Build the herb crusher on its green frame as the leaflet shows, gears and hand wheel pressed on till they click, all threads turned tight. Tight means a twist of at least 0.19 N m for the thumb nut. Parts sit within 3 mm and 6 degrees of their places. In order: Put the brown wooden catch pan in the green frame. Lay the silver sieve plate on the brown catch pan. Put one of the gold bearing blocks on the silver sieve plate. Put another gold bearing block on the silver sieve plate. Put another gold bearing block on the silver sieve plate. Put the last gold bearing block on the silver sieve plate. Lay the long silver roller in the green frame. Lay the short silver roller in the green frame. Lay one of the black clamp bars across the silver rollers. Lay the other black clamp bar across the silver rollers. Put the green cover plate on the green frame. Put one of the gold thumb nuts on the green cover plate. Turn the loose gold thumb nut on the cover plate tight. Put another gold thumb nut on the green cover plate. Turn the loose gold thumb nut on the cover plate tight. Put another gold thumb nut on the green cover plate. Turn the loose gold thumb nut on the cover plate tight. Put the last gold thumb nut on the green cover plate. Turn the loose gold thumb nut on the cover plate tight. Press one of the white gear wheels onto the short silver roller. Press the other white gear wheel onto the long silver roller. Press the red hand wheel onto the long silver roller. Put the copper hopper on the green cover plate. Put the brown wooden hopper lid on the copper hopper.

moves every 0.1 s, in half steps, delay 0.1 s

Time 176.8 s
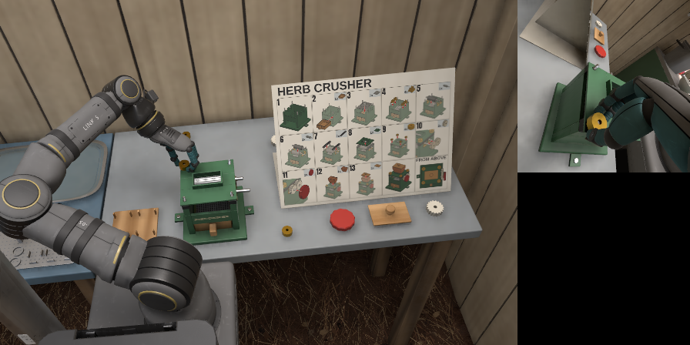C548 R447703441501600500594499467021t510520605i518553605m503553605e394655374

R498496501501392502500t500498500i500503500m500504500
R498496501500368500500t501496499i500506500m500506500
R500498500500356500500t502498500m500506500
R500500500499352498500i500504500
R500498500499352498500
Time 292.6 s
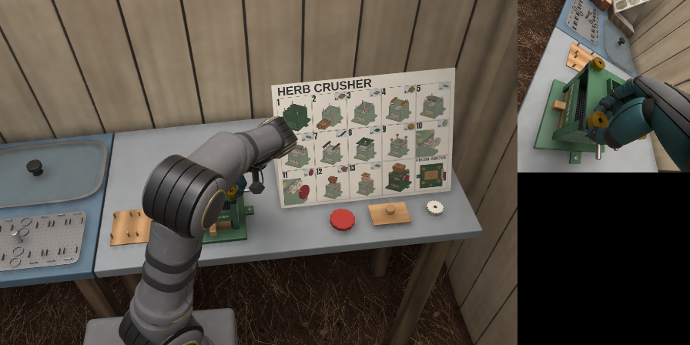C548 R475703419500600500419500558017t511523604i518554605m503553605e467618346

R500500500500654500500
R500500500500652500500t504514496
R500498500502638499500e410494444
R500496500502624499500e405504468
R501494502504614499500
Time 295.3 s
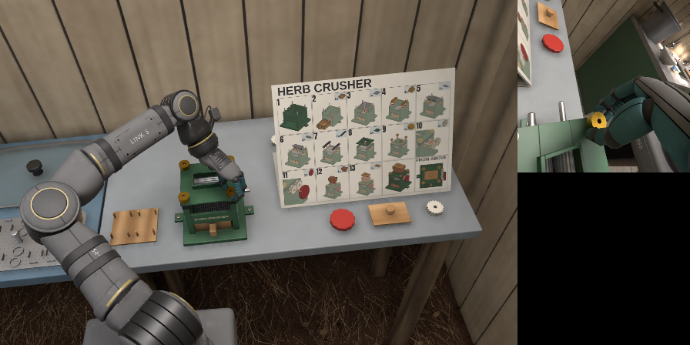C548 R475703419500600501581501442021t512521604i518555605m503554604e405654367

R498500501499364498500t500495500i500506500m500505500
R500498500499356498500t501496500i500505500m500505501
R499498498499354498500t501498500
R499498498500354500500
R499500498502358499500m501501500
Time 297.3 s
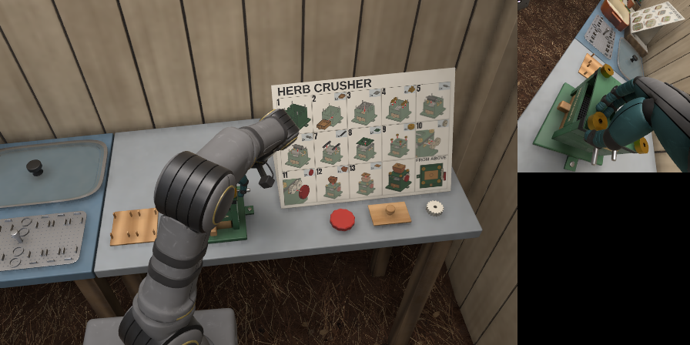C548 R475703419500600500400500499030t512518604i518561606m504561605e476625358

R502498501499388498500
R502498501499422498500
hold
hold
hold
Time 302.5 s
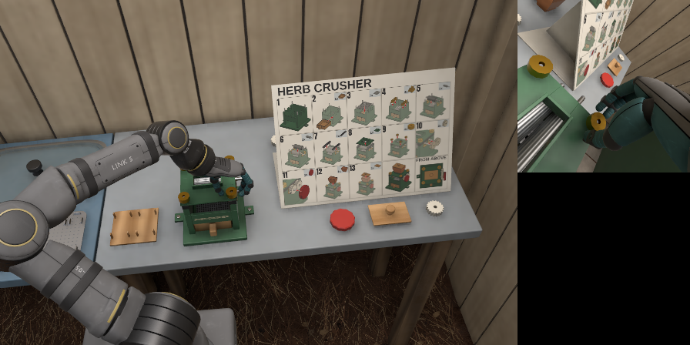C548 R475702420499600500590501543032t513517605i518561605m503561605e409634345

R499500498502358499500
R499506498502370499500e702406436
R501514498499384498500
R503516497498394499500
R504510499498388499500
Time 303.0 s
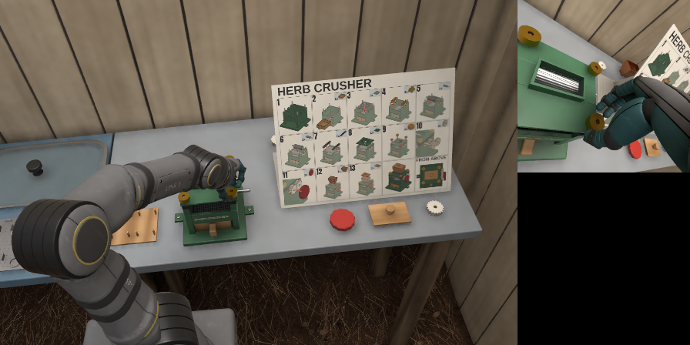C548 R474703419500600500523500597031t513518605i518561605m503561605e445615332

R502504499500378500500
R503498503502368499500
R503498503504360501500
R504498501502356501500
R504500499501354502500e596534575
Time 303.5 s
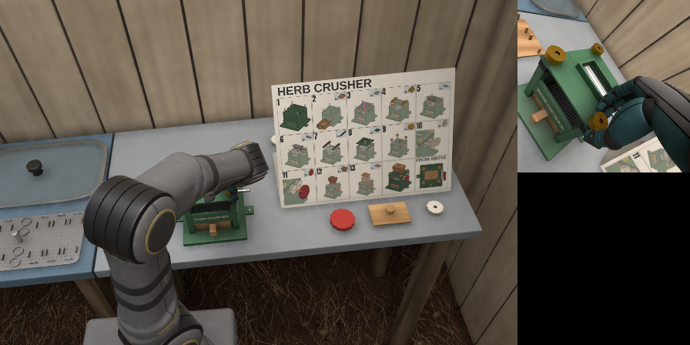C548 R474703419500600500445500583031t513518605i518561605m503561605e462616342

R504498499500354500500
R504500499500354500500
R504500501500354500500
R504500501500356500500
R504500501500370500500
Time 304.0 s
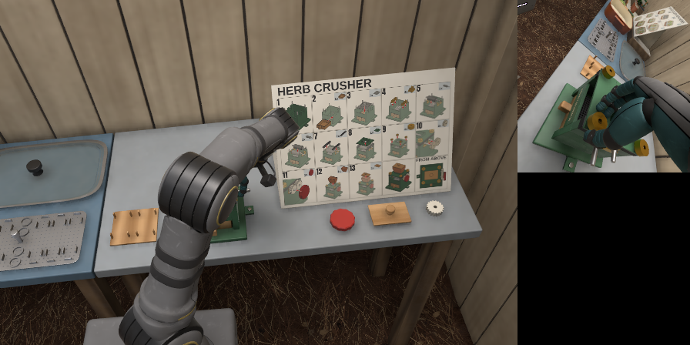C548 R475703419500600500400500495031t513518605i518561605m503561605e477626358

R502498501499390498500
R502498501499426498500
hold
hold
hold
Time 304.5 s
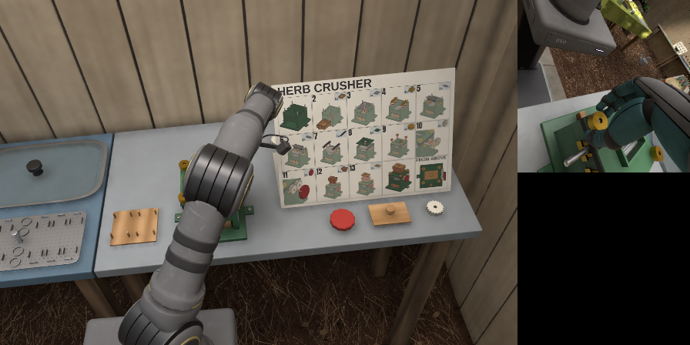C548 R475703419500600500422500438031t513518605i518561605m503561605e479631365

hold
R500500500t500505500i500496500m500496500
Rt500506500i500495500
Rm500495500
R500500500t500505500i500495500m500495500
Rt500505500i500495500m500496500
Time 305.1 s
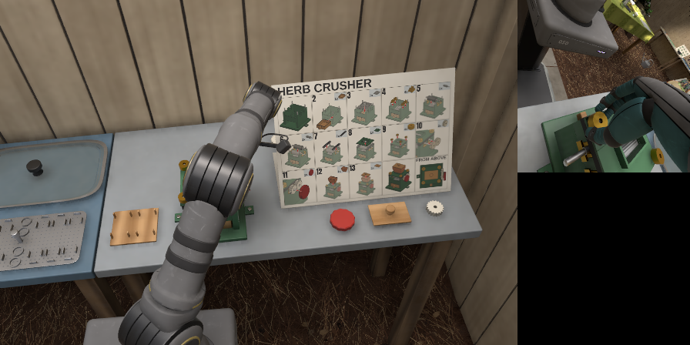C548 R475703419500600500422500438021t513523605i518556605m503556605e479631365

Rt500499500i500495500m501500500
Rt500504499i499498500m500499500
Rt501513496i499494498m500496499
Rt502518494i499491496m500494498
Rt501514496i499493497m500496498
R500500500500510500500t501515495i499491497m501495498
R500500500500534500500
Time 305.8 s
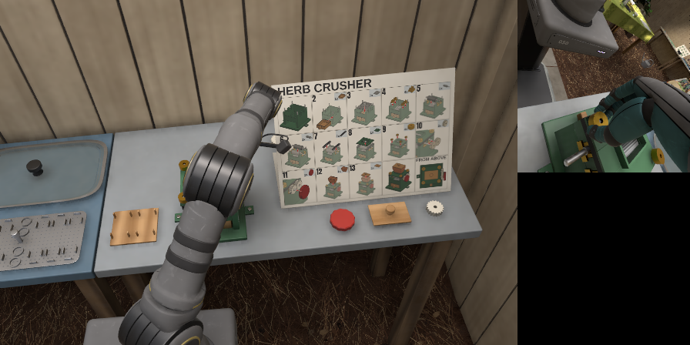C548 R475703419500600500421500439017t513525604i518554605m503555605e479631365

R498500501500566500500
R498498501500600500500m500495498
R498498501500624500500
R498498501500638500500
R498498501501642502500t501517495i500490497m500494498
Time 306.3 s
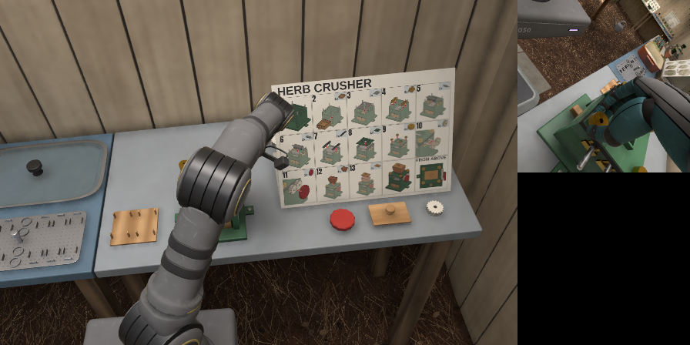C548 R475703419500600500400500491017t513525604i517554605m503555605e476624355

R499498502501644502500t501519494i500489496
R501498502500642500500t502521492i500488495m500493497
R501498502500642500500
R501500502500642500500i499489496
R501500502500644500500
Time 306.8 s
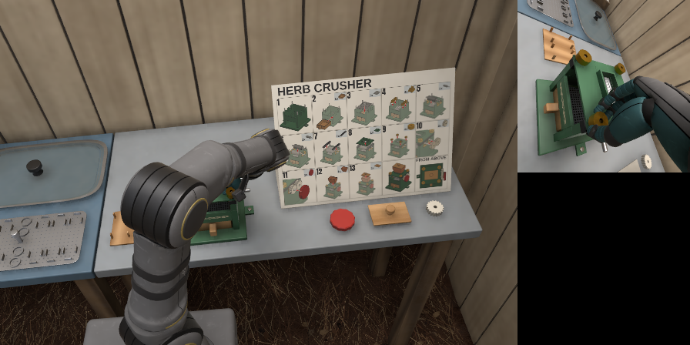C548 R474704419500600499440501580016t513525604i519553604m503555605e460616340

R502498501500638500500
R502498501502622499500e423500461
R503496503502606499500
R501494504502598499500
R502494506501604498500e346542530
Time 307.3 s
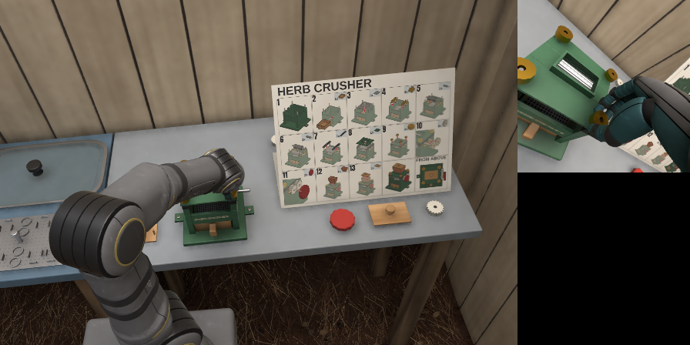C548 R474704419499600499524501597016t513526604i519554605m503555605e443615332

R503496503501614498500
R505500503499628498500
R505502503498636501500
R505502503498642501500
R506500500500644500500
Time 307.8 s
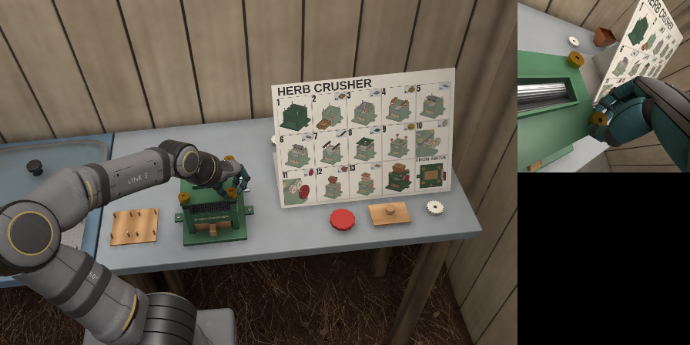C548 R474703420500600500593500537016t512526604i519553605m503554604e407637346

R506500498500636500500
R505500496500626500500
R505500494500610500500
R503498495498598501500t509521493m501493498
R501498498500582500500
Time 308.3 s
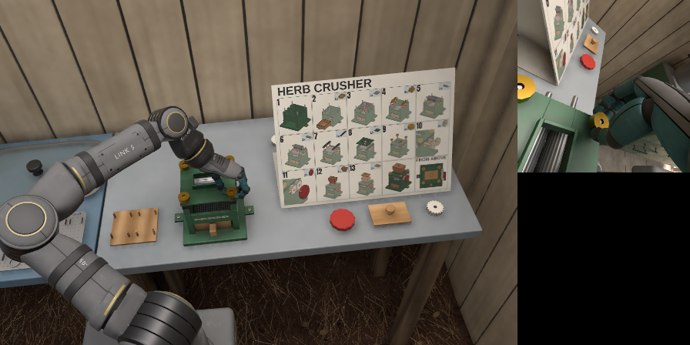C548 R475704420501600500592500460015t506525603i519552604m503553604e404655366

R502498499501568502500t512522493m501495498
R502498499501546502500t514522493
Rt516522493
Rt518522493i497489496
hold
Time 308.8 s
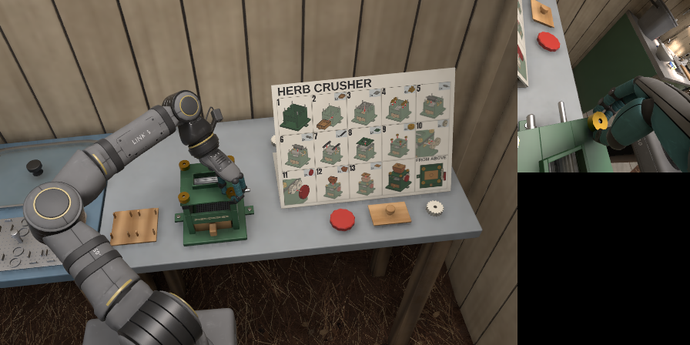C548 R475704419501600500570499429014t504525603i520551604m504552604e409657373

Rt519522492m500496499
hold
Rt510513497i500493498m500499500
R504496505t499501500i501499500m500502500
R504494505t498499500i501501500m500503500
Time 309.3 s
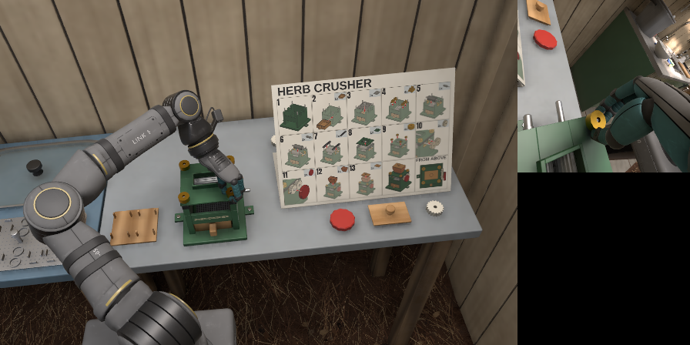C548 R475704419500600499570499428015t506524603i517553605m504550603e409657373

Rt499499500i501502500m500503500
R499494504501486502500t501499500i500503500m500503501
R497494505501462502500t502498500i500503500m500503501
R497496505501430502500t505492500i500508500m500509501
R499498502500404500500t509488501i500510501m500512501
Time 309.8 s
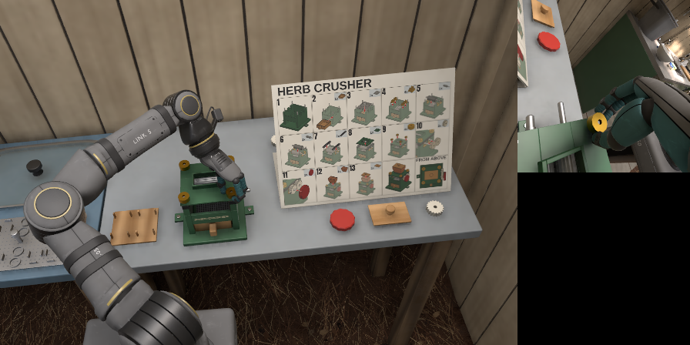C548 R475703419500600500580500441024t504520603i518557605m504556604e407656369

R498498501500392500500t508491501i500509501
R498498501500396500500t505496500i500506500
R498498501500416500500t502500500
R500500500502450499500
hold
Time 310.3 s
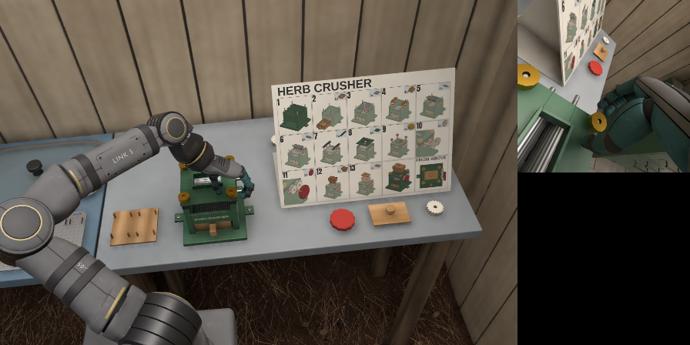C548 R475703419500600499600500498042t512512604i518566605m504566605e402646354

R501500502500494500500t501500500
hold
hold
R502500499500500500500t500502500i500498500m500498500
Rt500505500i500495500m500495500
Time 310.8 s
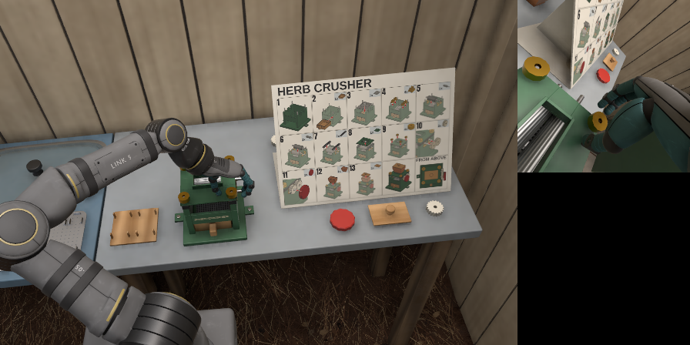C548 R475703420500600500600500504042t513512604i518567605m504566605e403645353

hold
Rt500504500i500495500m500495500
Rt500504500i500496500m500495500
Ri500496500m500495500
Rt500503500i500496500m500495500
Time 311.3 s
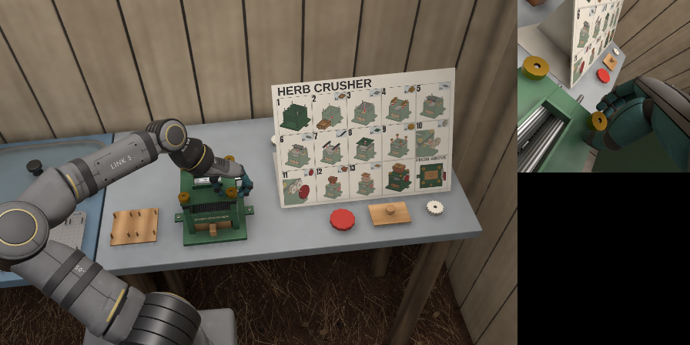C548 R475703419500600500600500504029t513518604i518560605m504559605e402645353

Rt500504500i500496500m500495500
Ri500496500m500495500
Rt500504500i500496500m500495500
R501500502t500504500i500495500m500501500
Rt499500500i500499500m500499500
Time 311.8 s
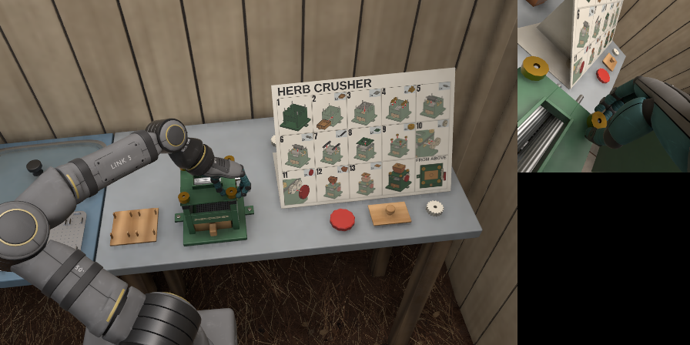C548 R475703419500600500600500504020t513522605i518555606m504554606e402645353

Rt500507498i499495498m500497498
Rt501514496i499491497m500493498
R501500502500502500500t502514496i499490497
R502500501500524500500t502514496m500493498
R502500501500550500500i500490497
R502500501500568500500
R502500501500572500500t503515496
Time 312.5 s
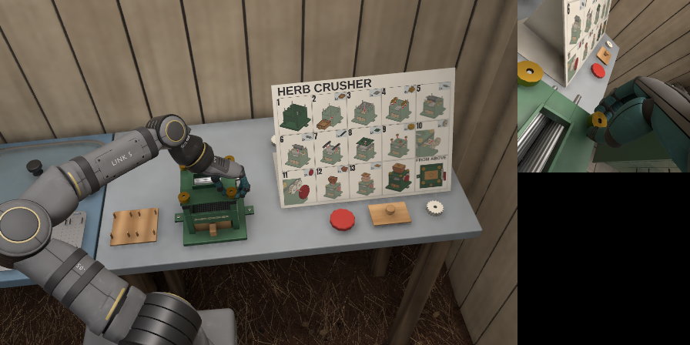C548 R475703419500600500599500483017t510524604i518553605m503552605e402649358

R502500499500576500500t505517495i499489496m500493497
R502500499500578500500t507519494i498489496
R502500499500576500500t508520493i498488496m501492496
R502500501500566500500t510520493
R502500501501546502500t512520493
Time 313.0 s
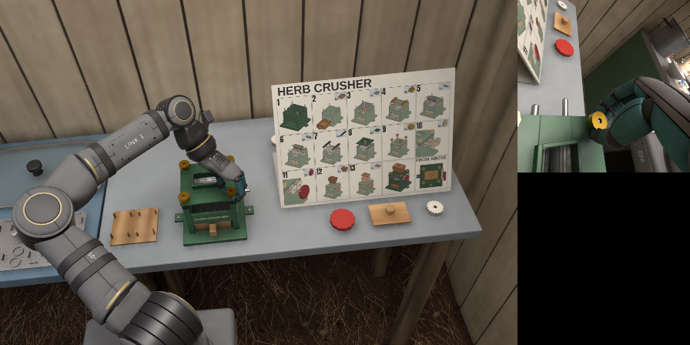C548 R475703419501600500577500436015t505525603i518553605m503553605e407656370

hold
Rt516519494m500491497
hold
Rt517520493
hold
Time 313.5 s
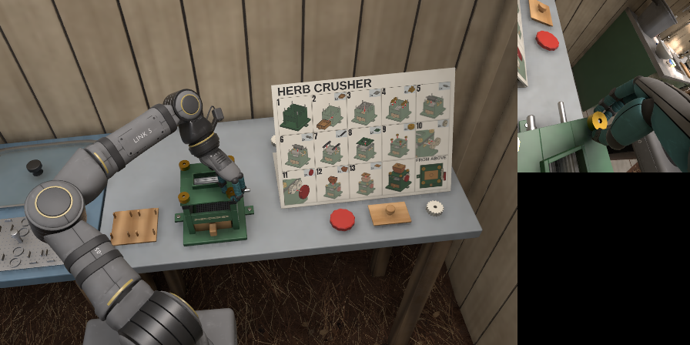C548 R475703419500600500570500429016t508524604i518553605m503553606e409657373

hold
R502500499500510500500t507520493e510492505
R501500498500522500500t506522492i499487495m501491496e518486511
R501500498500532500500
R499500498498538501500
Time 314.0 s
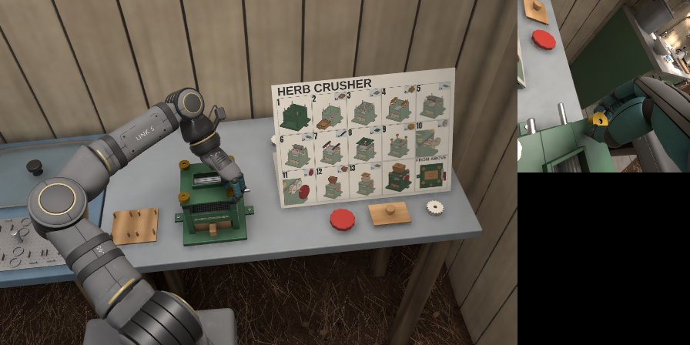C548 R475703420500600500562500422016t514524604i519552605m503553606e411655374

R499500498498540501500t506523491i498487495e530494524
R499500498498540501500e534486521
R497498497500534500500t499518493m500489495
R497498497500526500500t498519493i498488495m501486494
R493498498501516502500t495516494m501489496
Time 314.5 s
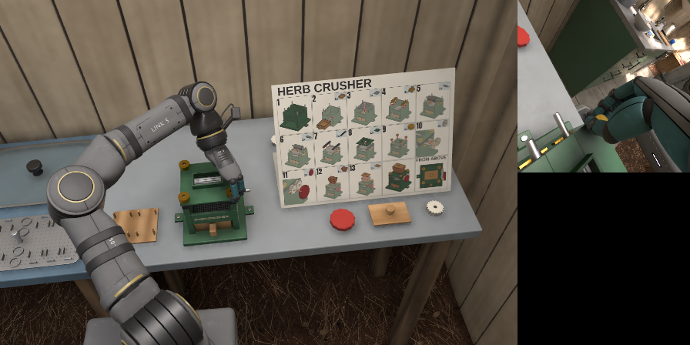C548 R476704419501600500543499410001t522536601i518547603m503552605e417654378

Ri499490496
Rt494511495i499490496m500489496
hold
Ri499489496
hold
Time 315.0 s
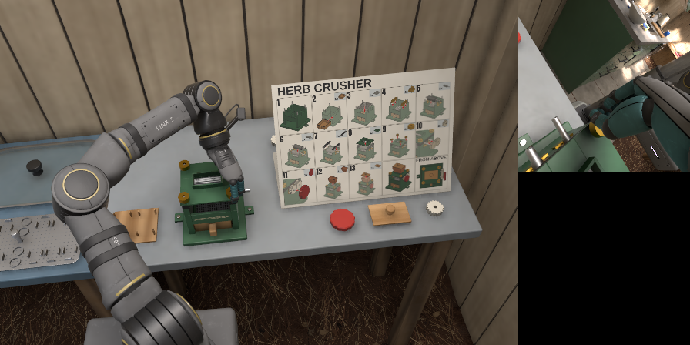C548 R477703419500600500539500408000t522540599i517546604m503551605e418654379

Rt495505499i500491497m501491497
Rt493492503i500503500m501501499
R488496502t491477505i500516501m500512500
Rt490472505i500520501m500513499
R490496503t488467505i500517501m500514500
R489498505t486465503i500509500
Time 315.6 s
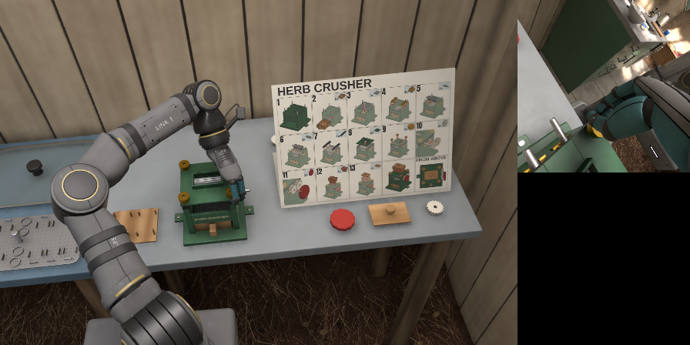C548 R476703419500600500539500408030t520523604i518565605m503565605e418653379

R487502506500484500500t485463502m501504500
R498500501500458500500t493488499
R502502499500428500500t500503500
R498502501500400500500t499508500
R496502501500384500500t497509500
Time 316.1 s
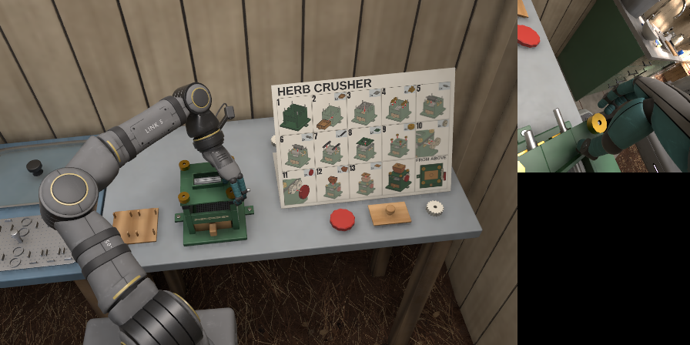C548 R476703419500600500566500425045t517509604i518567605m504567605e412651373

R496500499500374500500t494505500
R498500501500378500500t496501500
R500500500499390498500t500499500
R500500500499418498500
R500500500499450498500
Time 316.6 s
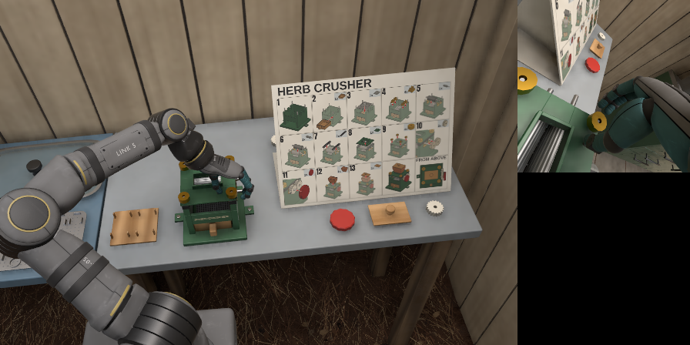C548 R475703419500600500600500495042t512513604i518567605m504567605e406640354

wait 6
R502500501
hold
hold
R502500501t500505500i500495500m500495500
hold
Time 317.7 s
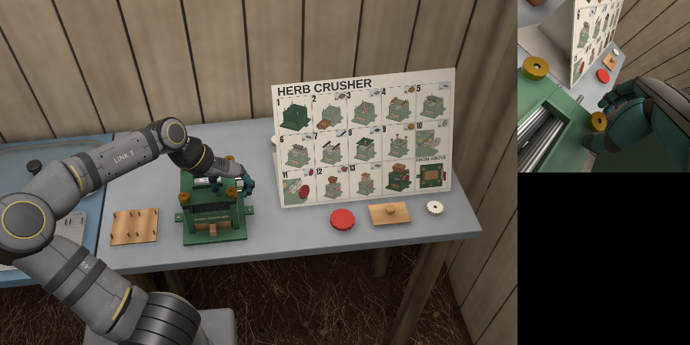C548 R475703419500600500600500504043t512512604i518567605m504567605e407639352

Ri500495500
Rt500504500i500495500m500495500
Rt500503500i500496500m500495500
Rt500503500i500496500m500495500
Rt500503500i500496500m500495500
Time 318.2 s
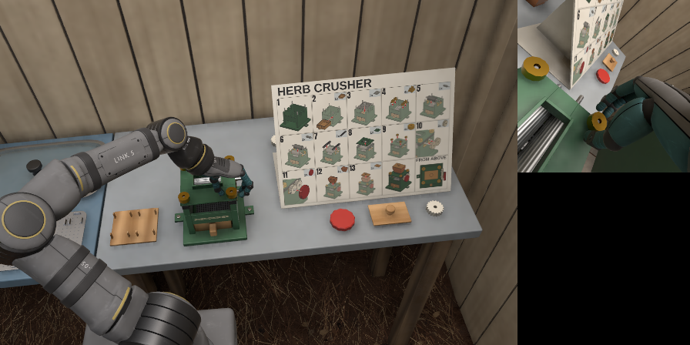C548 R475703419500600500600500504028t512518604i518559605m504559605e407639352

Rt500503500i500496500m500495500
Rt500504500i500496500m500495500
Rt500504500i500496500m500495500
Rt500504500i500495500m499500500
Ri500498499m500498499
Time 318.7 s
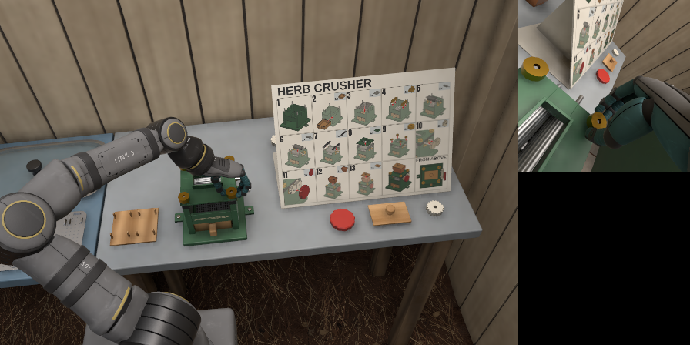C548 R475703419500600500600500504020t513522605i518554606m503554606e407639352

Rt501512497i499493498m500496498
Rt501515496i499491497m500494498
R502502501500516500500
R502500501500540500500t501515496i500489497m500493498
R502500501500562500500
R502500499500570500500i499490497
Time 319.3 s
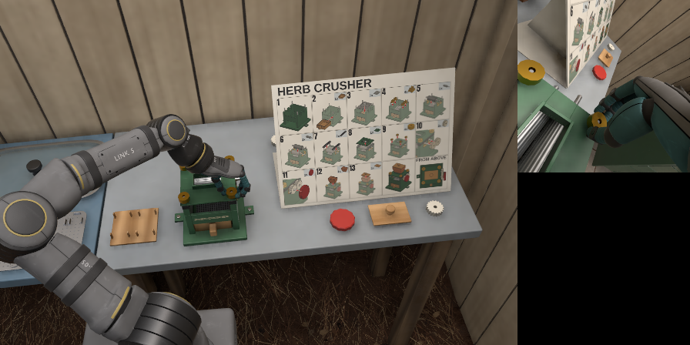C548 R475703420500600500598500482017t510523604i519553605m503552605e406642356

R502502499500574500500t504516495
R502500499500578500500t506518494i498489496m501493497
R502500501501578502500t508520493i499488495
R504500501501570502500t509521493i499487495m501492497
R502500499500554500500t511521493m500491496
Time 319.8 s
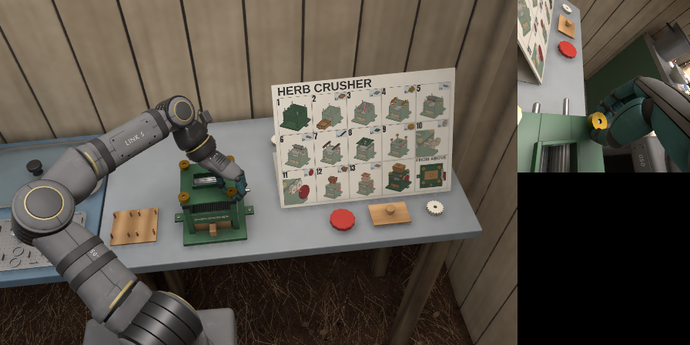C548 R475703419500600500577500436015t504524603i518551605m504553606e409650368

R502500499500532500500t514521493i499489496
hold
Rt517521493i498489496
hold
Rt518521493i498488496
Rt514516496i498491497m501494498
R502502501t505506499i500497499m500498499
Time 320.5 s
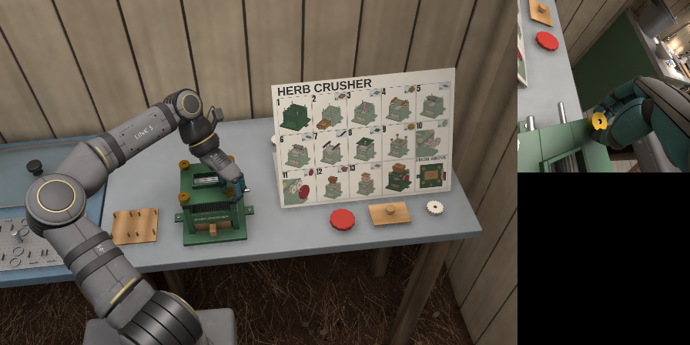C548 R475703419500600500570500429015t504524603i519552605m503552605e411651371

R502498501500498500500t500499500i500500499m500501500
R502480499500480500500t500499500i500501500m500501500
R503460497500462500500t501498500i500502500m500502500
R503458495500464500500t501498500i500502500m500502500
Rt502495500i500506500m500506500
R502490499498492501500t505492501i499509500m500509500
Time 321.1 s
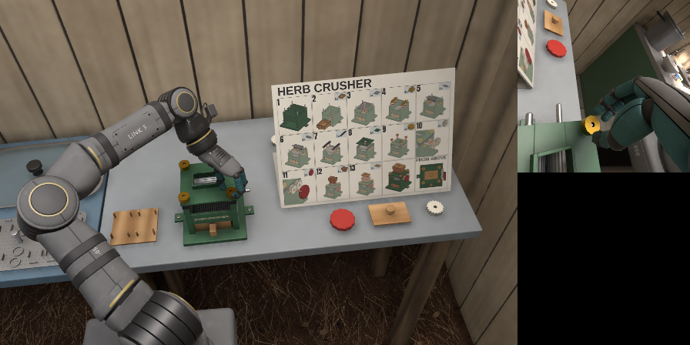C548 R475698419500600500581500442020t503522603i519554605m503555605e409647366

Rt507494501
Rt506496501
Rt505499501
R501494498500476500500t503496500i500504500m500504500e496480474
R502482493500434500500t502491500i500510500m500509500
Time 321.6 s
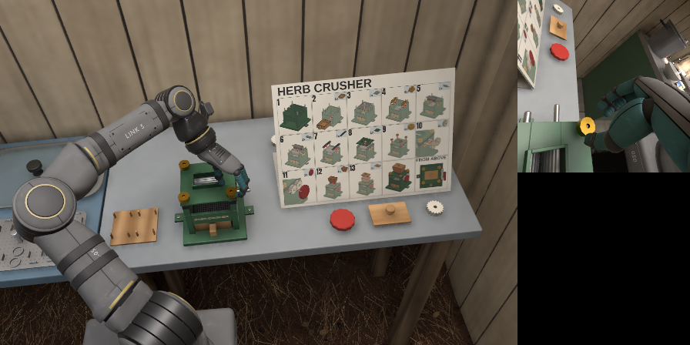C548 R475698419500600500582500443036t511515605i518563605m503563605e409647366

R502470487500394500500t501487500i500514501m500513500
R505464482500372500500
R523470480502364501500
R554480477505362503500
R592502474507378504500
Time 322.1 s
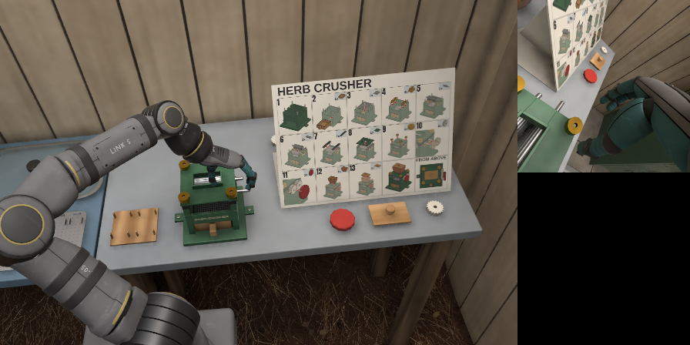C548 R477691416499600501599501516062t513502605i518577606m503576605e414629340

R627524472508404506500
R653544472508432506500
R664552475509454508500
R670556473509468508500
R672556473509476508500
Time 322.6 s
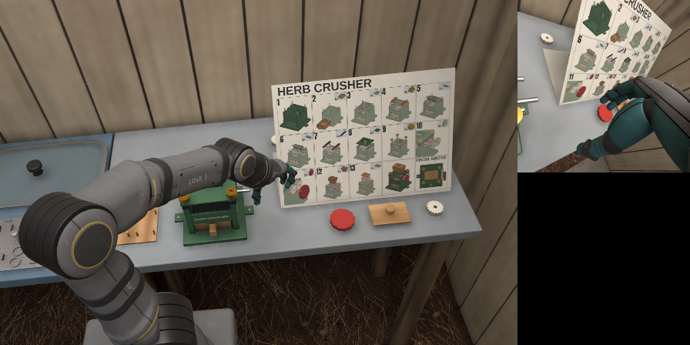C548 R503697411492600505572503569063t513502605i518577606m503577605e450615334

R673554472509478508500
R674552474511478507500e662534515
R673548477511478507500e665554500
R673546477513478509500e664572490
R673544477513478509500e655590488
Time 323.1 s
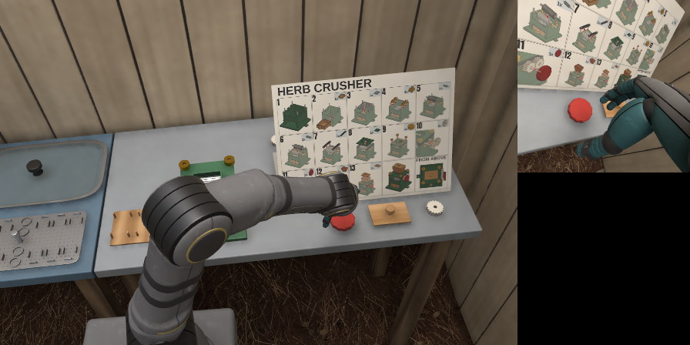C548 R537709405484598507559503580063t513502605i518577606m503577605e483622338

R673546477513478509500e646610493
R663544478511478507500
R644538479509482508500
R608526484507486504500
R564512489
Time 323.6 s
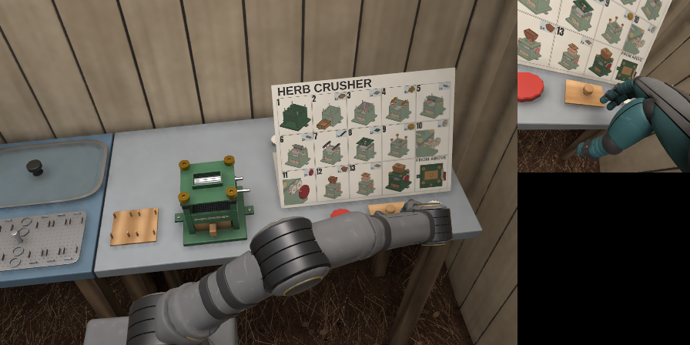C548 R569719401476596511546502589063t513502605i518577606m503577605e508646339

hold
hold
R501496502
hold
hold
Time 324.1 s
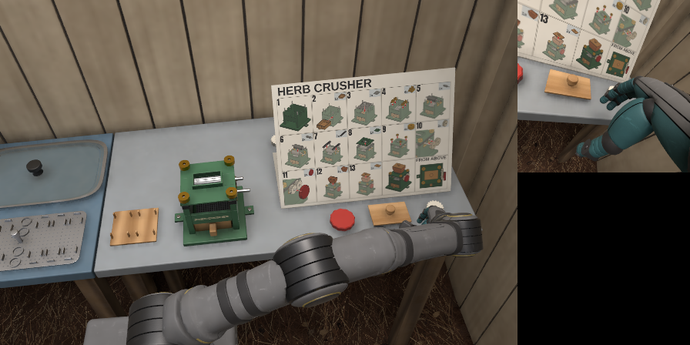C548 R575720400475596512544500590063t513502605i518577606m503577605e510649339

hold
hold
R497496503
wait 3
R500500500
hold
hold
B507495500
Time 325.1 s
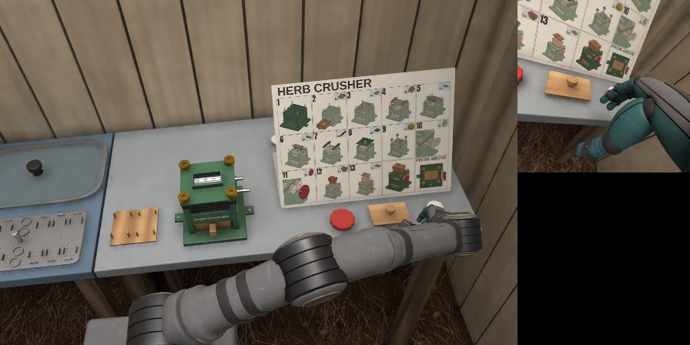C548 R574720400476596512544500590063t513502605i518577606m503577605e510649338

B519485500
B532475500
B541469500
B544466499
B543466499
